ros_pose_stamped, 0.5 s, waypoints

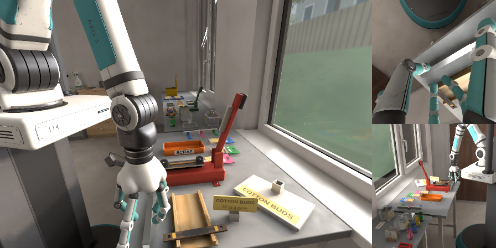R 420 -79 54, 0 -2 -100, 92 39 0, 36, tips 0 -27 147, 111 -36 131, 15 21 146, -15 21 147, -111 -36 131. Base. Camera 598 -365 386, -24 92 -32, 97 25 -2
pose: {position: {x: 0.4201, y: -0.0788, z: 0.0537}, orientation: {x: 0.552, y: 0.834, z: -0.006, w: 0.006}}
gripper: {position: 0.0363}
thumb: {thumb_x: 0.0000, thumb_y: -0.0266, thumb_z: 0.1465}
index: {index_x: 0.1108, index_y: -0.0361, index_z: 0.1310}
middle: {middle_x: 0.0149, middle_y: 0.0208, middle_z: 0.1464}
ring: {ring_x: -0.0154, ring_y: 0.0212, ring_z: 0.1467}
little: {little_x: -0.1111, little_y: -0.0359, little_z: 0.1306}
base: {forward: 0.0000, left: 0.0000, turn_left: 0.000}

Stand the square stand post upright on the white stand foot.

pose: {position: {x: 0.3871, y: -0.0028, z: 0.0674}, orientation: {x: 0.551, y: 0.834, z: -0.014, w: 0.025}}
gripper: {position: 0.0371}
thumb: {thumb_x: 0.0000, thumb_y: -0.0273, thumb_z: 0.1463}
index: {index_x: 0.1138, index_y: -0.0372, index_z: 0.1280}
middle: {middle_x: 0.0151, middle_y: 0.0209, middle_z: 0.1468}
ring: {ring_x: -0.0156, ring_y: 0.0218, ring_z: 0.1467}
little: {little_x: -0.1131, little_y: -0.0369, little_z: 0.1296}
base: {forward: 0.0002, left: 0.0000, turn_left: 0.000}
